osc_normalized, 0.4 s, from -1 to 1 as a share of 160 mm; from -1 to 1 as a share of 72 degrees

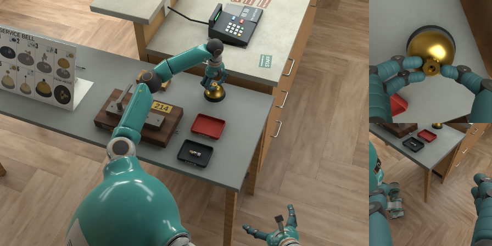R 344 -323 271, 28 78 -56, 96 -26 11, 126, tips 0 -75 146, 12 74 147, -12 74 147. L 640 385 56, 1 -1 -100, 100 -2 1, 22, tips 0 22 130, 12 -19 130, -12 -14 130. Base. Camera -147 -720 1520, 30 54 -79, 84 -54 -5

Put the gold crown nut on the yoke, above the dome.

[0.000, 0.000, 0.000, 0.000, 0.000, 0.000, -1.00, 0.000, 0.000, 0.000, 0.000, 0.000, 0.000, 0.000, 0.000, 0.000, 0.000, 0.004, 0.006, 0.001, 0.002, 0.602, 0.60, 0.000, -0.012, 0.000, 0.000, 0.007, 0.000, 0.000, -0.022, 0.007, 0.000, 0.000, 0.000]
